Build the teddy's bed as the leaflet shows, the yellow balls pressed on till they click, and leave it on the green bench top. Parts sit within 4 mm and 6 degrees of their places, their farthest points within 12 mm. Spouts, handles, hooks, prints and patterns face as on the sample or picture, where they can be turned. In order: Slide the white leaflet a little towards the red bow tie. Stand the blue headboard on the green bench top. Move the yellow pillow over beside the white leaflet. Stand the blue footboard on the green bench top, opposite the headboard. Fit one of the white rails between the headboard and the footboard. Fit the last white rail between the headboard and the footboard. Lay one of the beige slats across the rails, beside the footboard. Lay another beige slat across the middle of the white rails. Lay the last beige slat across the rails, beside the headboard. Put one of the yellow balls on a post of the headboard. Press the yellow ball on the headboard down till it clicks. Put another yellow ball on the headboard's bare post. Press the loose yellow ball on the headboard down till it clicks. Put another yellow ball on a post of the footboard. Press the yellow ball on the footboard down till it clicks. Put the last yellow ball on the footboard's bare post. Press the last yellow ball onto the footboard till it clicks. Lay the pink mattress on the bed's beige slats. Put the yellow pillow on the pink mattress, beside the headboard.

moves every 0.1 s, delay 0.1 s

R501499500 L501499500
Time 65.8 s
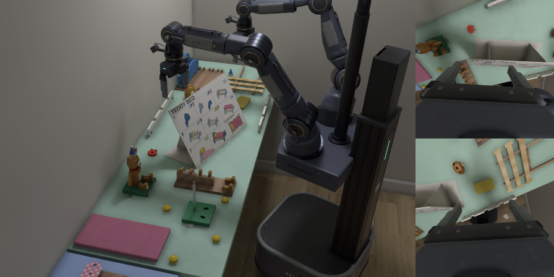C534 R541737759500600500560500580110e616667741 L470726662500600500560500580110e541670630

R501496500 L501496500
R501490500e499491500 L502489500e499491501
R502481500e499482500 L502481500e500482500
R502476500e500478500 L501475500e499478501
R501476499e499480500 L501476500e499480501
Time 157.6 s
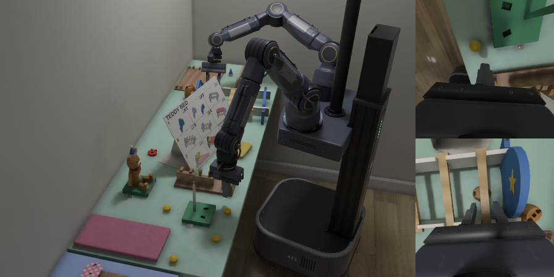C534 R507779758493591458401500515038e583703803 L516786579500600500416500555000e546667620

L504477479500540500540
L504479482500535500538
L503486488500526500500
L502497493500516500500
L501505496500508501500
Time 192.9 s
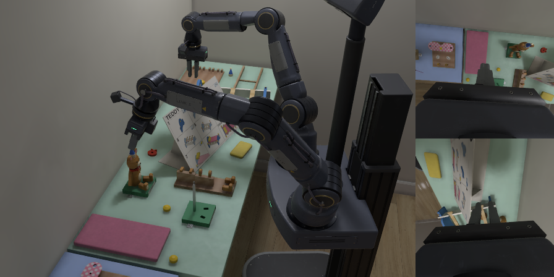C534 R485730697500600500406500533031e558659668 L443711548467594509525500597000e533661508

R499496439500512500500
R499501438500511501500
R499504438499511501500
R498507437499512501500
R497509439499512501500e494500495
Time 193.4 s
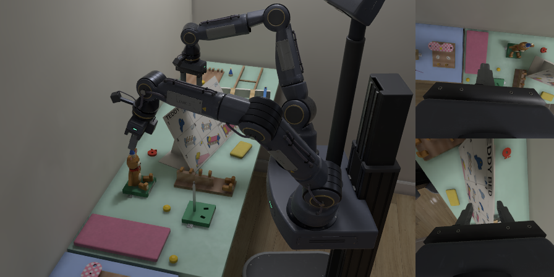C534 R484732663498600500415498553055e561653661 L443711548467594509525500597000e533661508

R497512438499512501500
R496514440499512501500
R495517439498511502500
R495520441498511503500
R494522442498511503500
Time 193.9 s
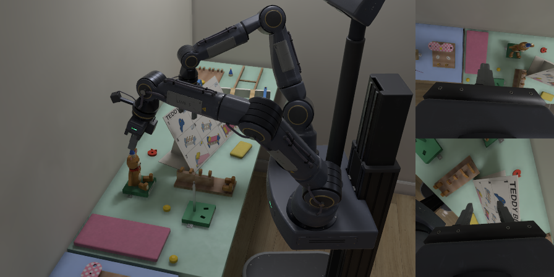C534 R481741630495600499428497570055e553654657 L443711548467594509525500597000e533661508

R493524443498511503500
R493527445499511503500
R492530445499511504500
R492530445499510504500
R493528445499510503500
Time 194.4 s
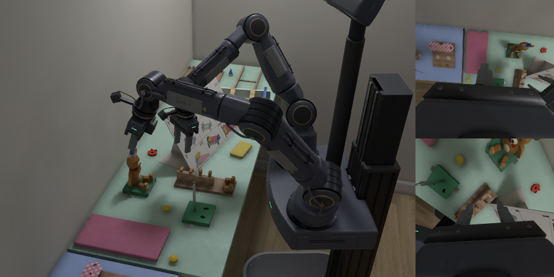C534 R476756600489599499444495583055e535659644 L443711548467594509525500597000e533661508

R494524444499510502500
R495523443499509502500
R495520441499509501500e474519457
R496517441499509500500
R498514440499508499500
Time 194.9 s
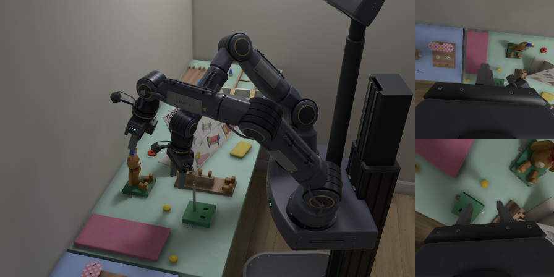C534 R473767571488599500458495591055e523666626 L443711548467594509525500597000e533661508

R499511440500507498500
R500507439500507497500
R501505439499506496500
R502505437499506496500
R502505440499506496500
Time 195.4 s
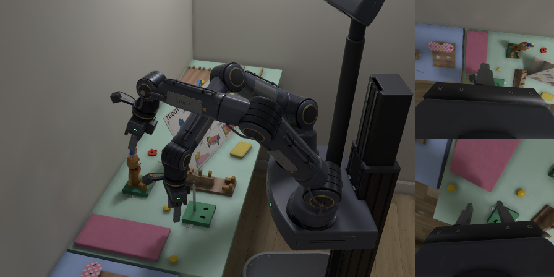C534 R472772538494600501470497595055e517680599 L443711548467594509525500597000e533661508

R502507446499505496500
R501509454499504497500
R500510471499503499500
R500509485
R500504496499501500500
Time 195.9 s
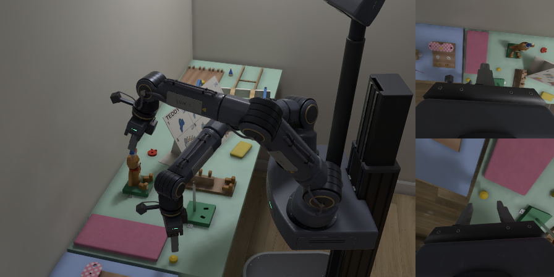C534 R473778514500600501478499597055e518701576 L443711547467594509525500597000e533661508

R500501500499500500500
R500499501
hold
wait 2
R501499502
R501499503
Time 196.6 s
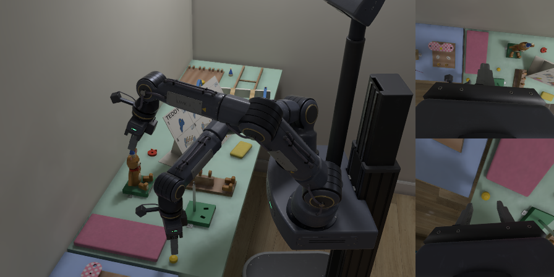C534 R473779513500600500478500597055e518703575 L443711547467594509525500597000e533661508

hold
hold
hold
R501506502
R501513502
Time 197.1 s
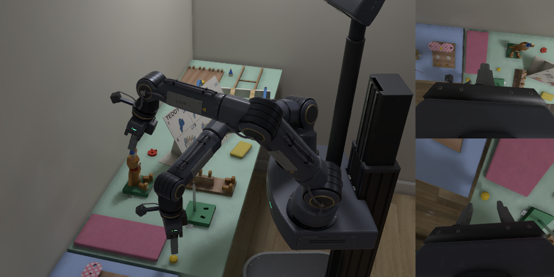C534 R473779513500600500478500597055e518702575 L443711547467594509525500597000e533661508

R500519502
R500522501
R501525501
R501523501
R501520501
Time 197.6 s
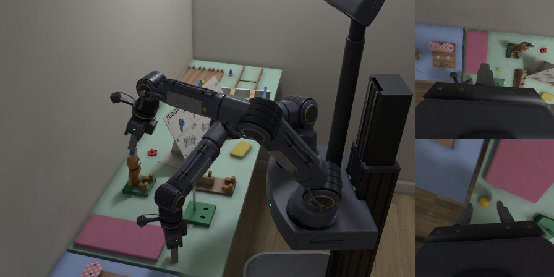C534 R473792514500600501478499597055e517709574 L443711547467594509525500597000e533661508

R500514501
R501508501
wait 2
R501498501500500500460
R501499501500500500460
R501499501500500500460
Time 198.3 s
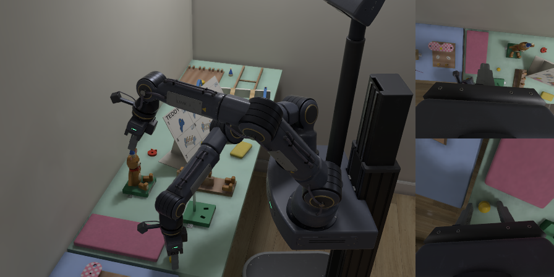C534 R472796514500600500478500597055e516712574 L443711547467594509525500597000e533661508

hold
R501499501499500500460
R501499501499500500461
hold
hold
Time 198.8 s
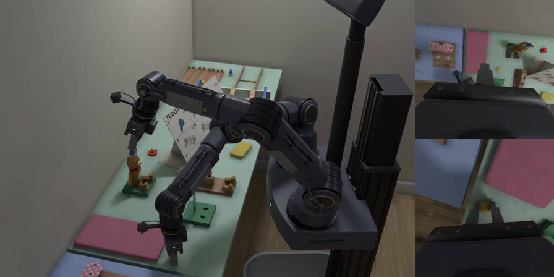C534 R472796514500600500478500597026e516711574 L443711547467594509525500597000e533661508

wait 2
R501493501
R501486501e499495503
R504478506500502500500e498484509
R509475513501505500500e499472515
R514474523501508500500
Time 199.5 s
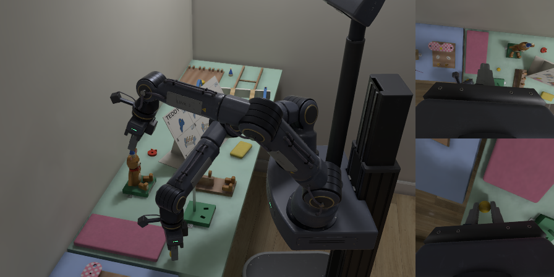C534 R473790516500600500480500598026e516707576 L443711547467594509525500597000e533661508

R519476531500510500500
R523479539500512500500
R525481543501514500500
R528482546501515499500
R529484548501516499500
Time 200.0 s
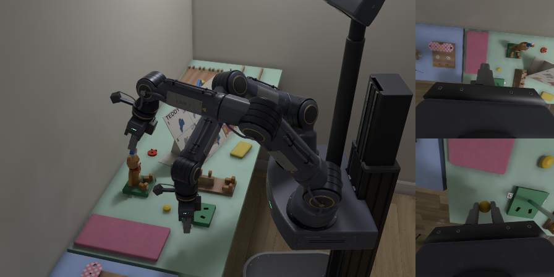C534 R484778534499600500502500600026e518683591 L443711548467594509525500597000e533661508

R531484552501517499500
R531486553501517499500
R529487554501517499500e521471537
R528488555501517499500e522474538
R527489557501517499500
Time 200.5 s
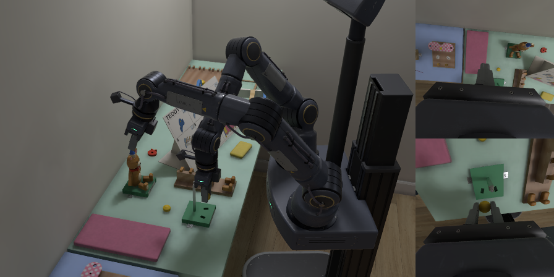C534 R500770562500600501533499594026e529662611 L443711548467594509525500597000e533661508

R525491558501516499500
R523492558501516499500
R521493558501516499500
R520495558500516499500
R519496560500515499500
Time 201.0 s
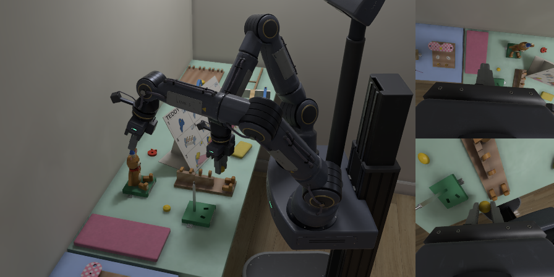C534 R513766593502600501560498580026e545651631 L443711548467594509525500597000e533661508

R517497560500515499500
R516498560501515499500
R516499559501514499500
R517499560500514499500
R518499559500514499500
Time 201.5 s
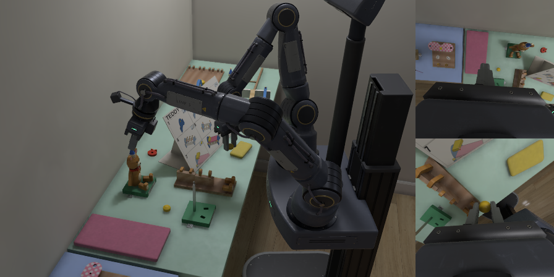C534 R523765629504600499582497558026e568648650 L443711548467594509525500597000e533661508

R519498559501514499500
R521498559501515500500
R522499559501515500500
R523499558501514500500
R523499557501513500500
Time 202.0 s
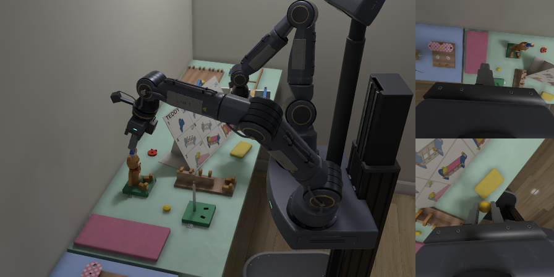C534 R535765660504600498594497533026e584647654 L443711548467594509525500597000e533661508

R526499558501514501500
R527499557502514501500
R528499556502514500500
R530500557501514500500
R530501555501514501500
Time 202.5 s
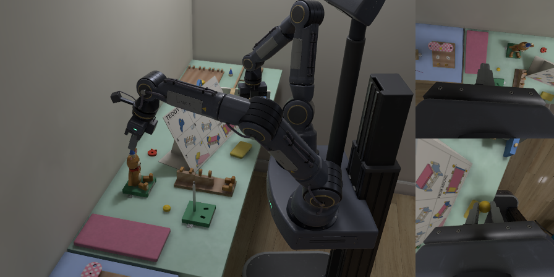C534 R548765688502600498600498509026e585647653 L443711548467594509525500597000e533661508

R529503553502513501500
R526505548502512500500
R522507541502510500500
R514508526501506501500
R508508514501503501500
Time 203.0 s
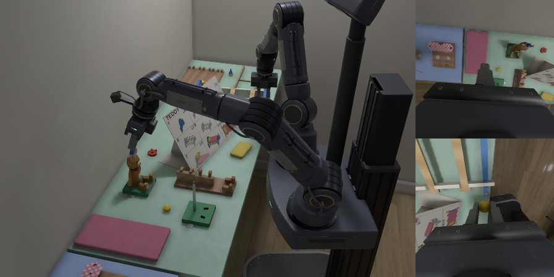C534 R562768714500600499599500487026e569652661 L443711548467594509525500597000e533661508

R503505505
hold
R501499500500501500500
hold
R501499499500500500500
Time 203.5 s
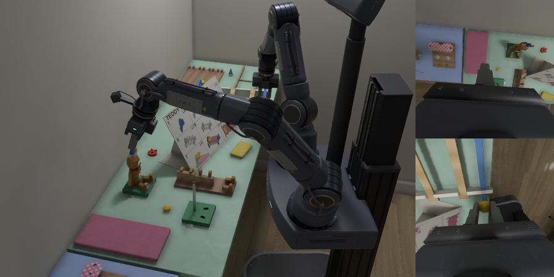C534 R563770715500600500599500485026e567653663 L443711548467594509525500597000e533661508

R501500499
R500505499
R500510499
R500513499
R501513499
R501511499
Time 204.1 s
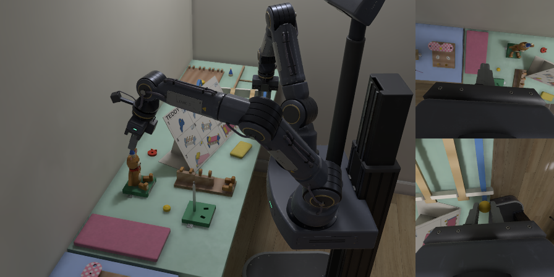C534 R562774715500600500599500485026e564655665 L443711548467594509525500597000e533661508

R501509499
R501506499
R500505499
hold
hold
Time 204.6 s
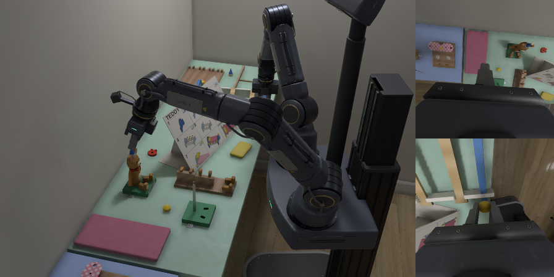C534 R563777715500600500599500485026e562657668 L443711548467594509525500597000e533661508

R501501499
R501499499
R501496499
R500493499
R500495499
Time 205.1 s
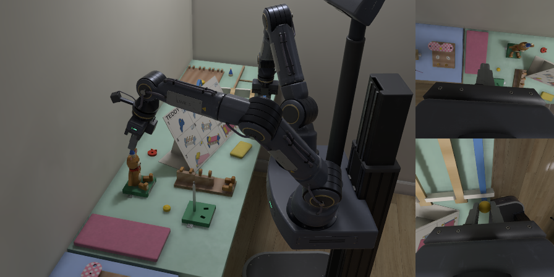C534 R563777715500600500599500485026e563656667 L443711548467594509525500597000e533661508

hold
hold
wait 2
R501499498
hold
hold
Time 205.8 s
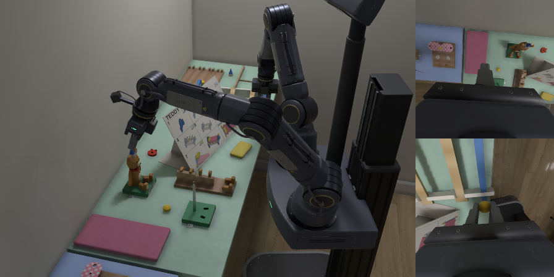C534 R562776714500600500599500485026e563656666 L443711548467594509525500597000e533661508

R501500499
hold
R501499499
R501501499
R501504499
R501505500
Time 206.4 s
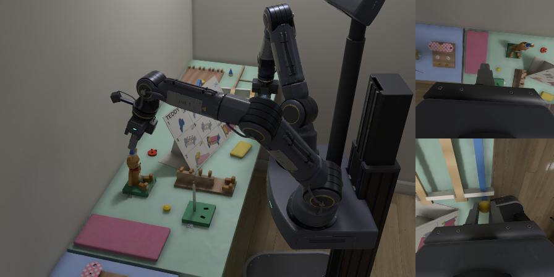C534 R563777714500600500599500485026e563656667 L443711548467594509525500597000e533661508

R501504499
R501503499
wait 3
R501499499500500500513
hold
hold
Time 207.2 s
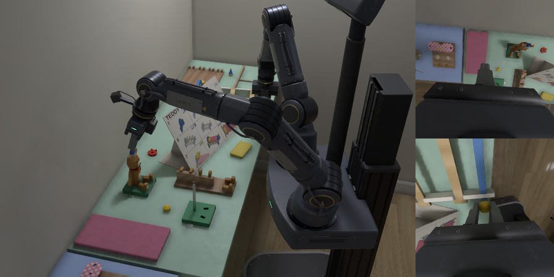C534 R563779714500600500599500485026e562657668 L443711548467594509525500597000e533661508

hold
hold
hold
R500499500
hold
hold
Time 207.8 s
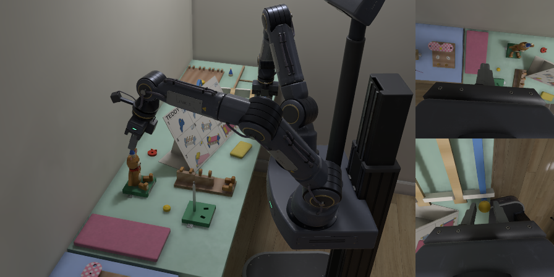C534 R563779714500600500599500485039e562657668 L443711548467594509525500597000e533661508

hold
R501494499
R502488499
R501486499
R501488500
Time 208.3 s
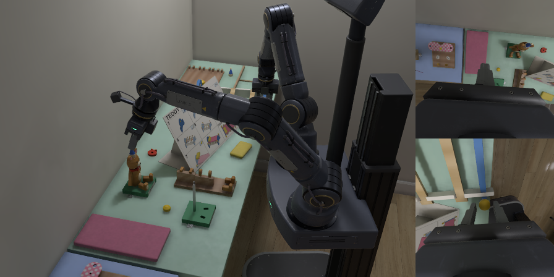C534 R563775714500600500599500485039e564655665 L443711548467594509525500597000e533661508

R501492500
hold
R501499499
R501499499500500500461
hold
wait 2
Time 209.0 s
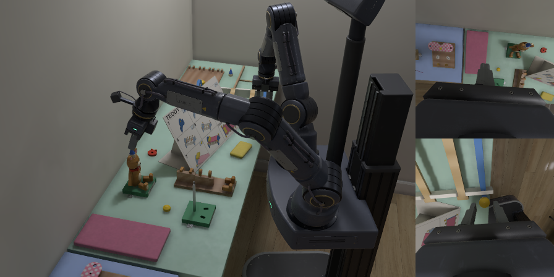C534 R563773714500600500599500485032e565654664 L443711548467594509525500597000e533661508

hold
hold
hold
hold
R501500499
R501503499
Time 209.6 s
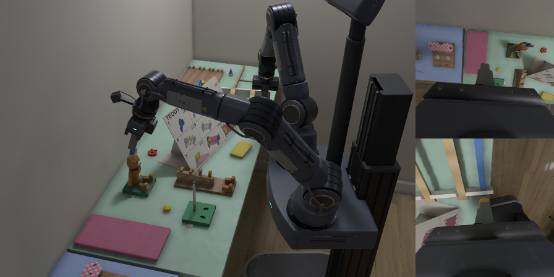C534 R563773714500600500599500485000e565654664 L443711548467594509525500597000e533661508

R501506500
R500508500
R500509499
R500512499
R500514499
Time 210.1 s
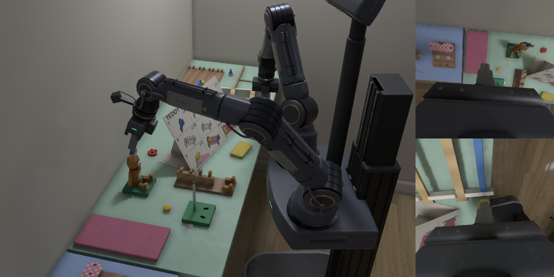C534 R563775714500600500599500485000e564655666 L443711547467594509525500597000e533661508

R500515499500500500500
hold
hold
R501509499
R500501499
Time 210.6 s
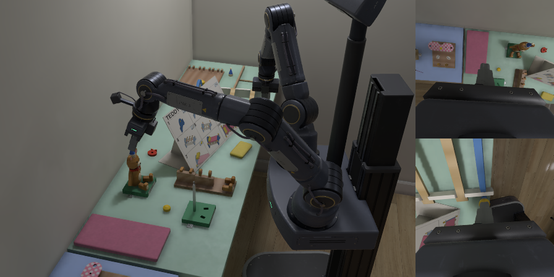C534 R563775714500600500599500485000e564655666 L443712547467594509525500597000e532661508

R499492497
R497483494500499500500
R491481484500498500500
R483486473500496500540
R476493463500494500540
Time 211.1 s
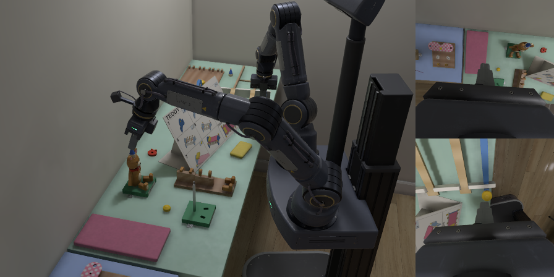C534 R558769708500600500599500488000e571650659 L443711548467594509525500597000e533661508

R471497456500493500540
R467499451500492500540
R465500448500491500539
R465501448500492501500
R465501447500492501500
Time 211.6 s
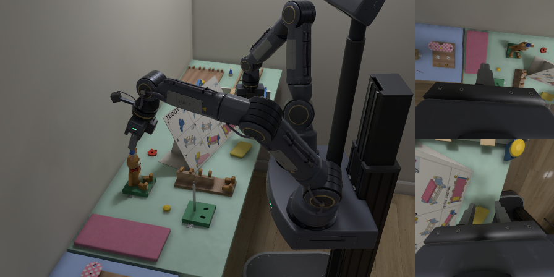C534 R542768685501600500600499502052e578648654 L443711548467594509525500597000e533661508

R464501445499491500500
R464501446499491500500
R464500446500491500500
R464500445500491500500
R464499446499491501500
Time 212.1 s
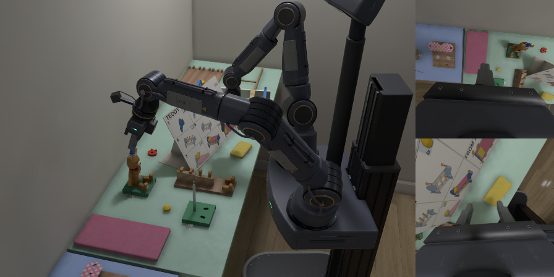C534 R522769656501600501598499519055e571648652 L443711548467594509525500597000e533661508

R464499447499491501500
R465499447499491500500
R464499446499490500500
R463500446499490501500
R464501446499490501500
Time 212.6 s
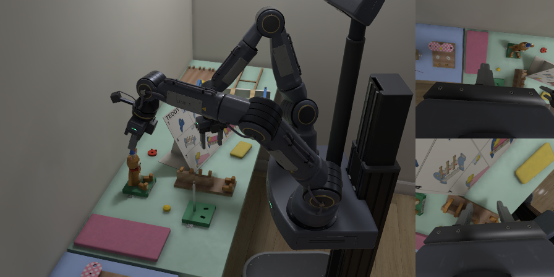C534 R502769628500600501593499537055e553650642 L443711548467594509525500597000e533661508

R464502446500490500500
R465503447500490500500
R465503446499490501500
R466504448499490501500
R465506447500489501500
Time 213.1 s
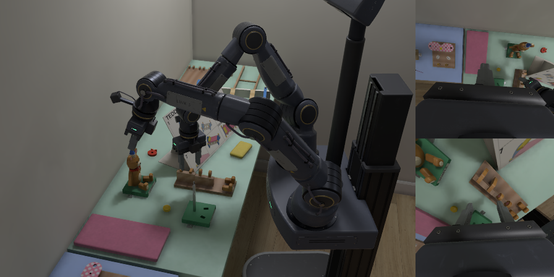C534 R482770598500600500584500554055e535657626 L443711548467594509525500597000e533661508

R466508449500489500500
R470510455499491500500
R474513461499492501500
R483513475500495501500
R491512487500497501500
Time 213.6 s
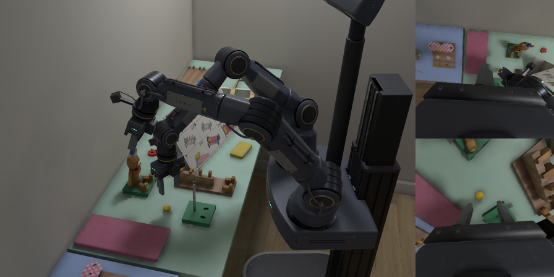C534 R466776573500600500574500567055e520671610 L443711548467594509525500597000e533661508

R497507497
hold
hold
hold
hold
hold
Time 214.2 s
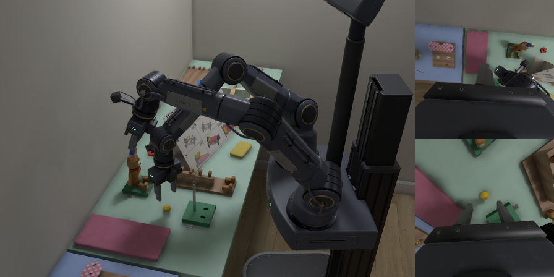C534 R464779572500600500573500568055e518675607 L443711548467594509525500597000e533661508

R501499501
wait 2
R500506501
R500513502
R500519502
R501523501
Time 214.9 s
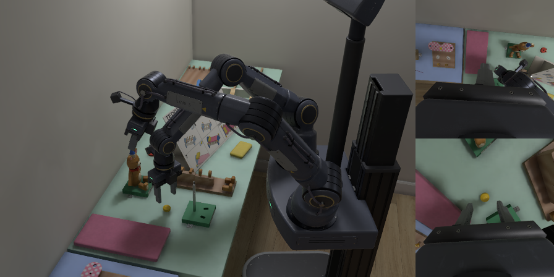C534 R464783572500600500573500568055e517676607 L443711548467594509525500597000e533661508

R501525501
R501523500
R501520500
R501514500
R501508501
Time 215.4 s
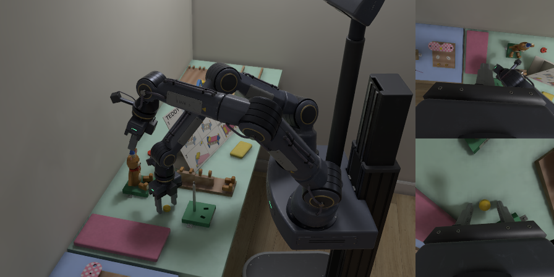C534 R464796572500600501573500568055e512684604 L443711548467594509525500597000e533661508

hold
hold
R501499500500500500460
R501499500500500500460
R501499500500500500460
R501499500500500500460
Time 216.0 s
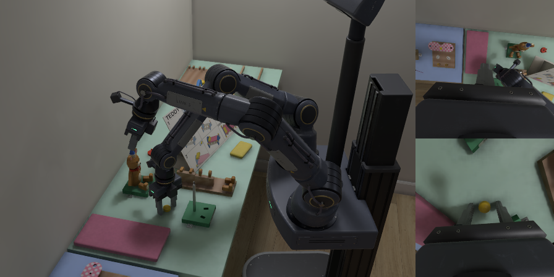C534 R464796572500600500573500568044e512684604 L443711548467594509525500597000e533661508

R501499500500500500463
hold
hold
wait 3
R500493501
R501485501
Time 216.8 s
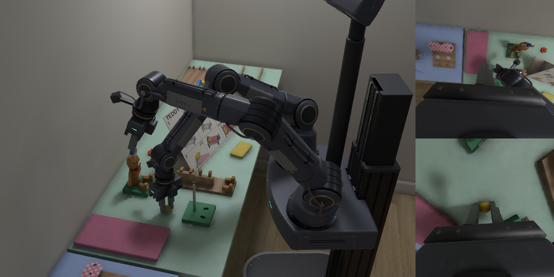C534 R464796572500600501573500568025e512684604 L443711548467594509525500597000e533661508

R502475502e506487510
R504469505500501500500
R507466513500502500500
R511467519500502500500
R516470528500504500500
